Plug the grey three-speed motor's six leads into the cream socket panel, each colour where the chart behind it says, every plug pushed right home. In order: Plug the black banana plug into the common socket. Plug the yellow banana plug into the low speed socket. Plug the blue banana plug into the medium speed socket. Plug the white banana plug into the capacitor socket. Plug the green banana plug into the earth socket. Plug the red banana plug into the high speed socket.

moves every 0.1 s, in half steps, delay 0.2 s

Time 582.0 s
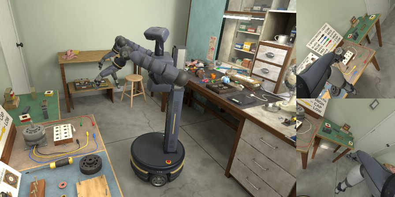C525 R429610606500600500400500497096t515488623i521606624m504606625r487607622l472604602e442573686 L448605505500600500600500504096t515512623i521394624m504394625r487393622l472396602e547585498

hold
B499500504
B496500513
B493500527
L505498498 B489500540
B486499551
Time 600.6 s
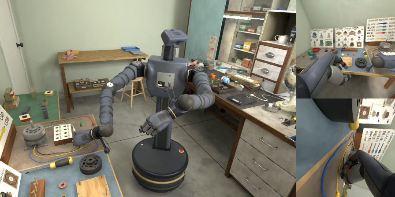C525 R410676471452559565419499441008t514530624i515563625m506544575r490540566l479539560e444621530 L501625432448582524563518575008t515470625i515438625m506456574r490460566l479461560e587614499

Rt501506500
Ri501495500
Rt501506500i501493500
Rt501505500
Ri501493499
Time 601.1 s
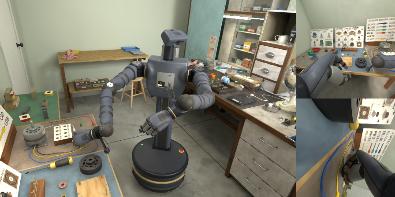C525 R410676471452559565419498441003t515535625i516561626m506544574r490540566l479539560e444621530 L501625432448582524563518575008t515470625i515438625m506456574r490460566l479461560e587614499

Rt501505498i501492497m500500499
Rt501509497i502488496m500500497r500500497l500500497
Rt501509496l501500497
Rt501511496i502488496m500500497r500500497
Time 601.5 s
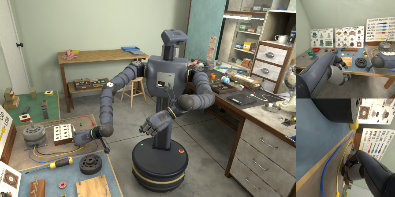C525 R410676471452559565419498441000t515536625i515559626m506544574r490540566l479539559e445621530 L501625432448582524563518575008t515470625i515438625m506456574r490460566l479461560e587614499

Rt501510497m500500497r500500497l501501497
Rm500500497
hold
Rm500500497r500500497l500500498
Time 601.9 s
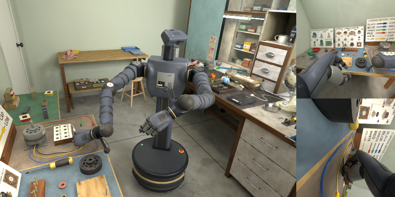C525 R410676471452559565419498441000t515537624i516559626m506544570r490540562l479540555e444621530 L501625432448582524563518575008t515470625i515438625m506456574r490460566l479461560e587614499

hold
hold
R499496502t502515495i503483494m500500497r500501498l500501499
R499486502496502498500t503522491i504476490l500501499
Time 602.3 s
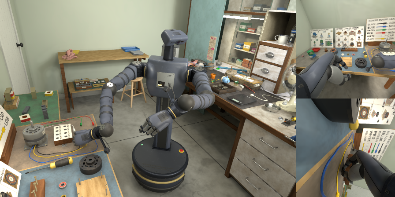C525 R410676471451559565419498441000t515537624i516559626m506544567r490540559l479540553e444621530 L501625432448582524563518575008t515470625i515438625m506456574r490460566l479461560e587614499

R499468502493502497500t503520493i504479492m500500497l500501499
R499454502491502496500t502513495i501486495m500501498r499501499l500501499
R497452503486504496500t503511497i498489496l500501499
R493454501483504495500t505511497r500501499e469464517
